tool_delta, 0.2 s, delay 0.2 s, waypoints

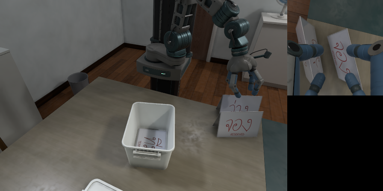R 430 459 639, 26 91 -33, -84 5 -54, 64, tips 0 -41 158, 41 0 157, 0 41 157, -41 0 157. Camera 641, -1 60 80, 100 1 0

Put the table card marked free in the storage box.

R485475499510499490499t500500500i500500500m500500500r500500500
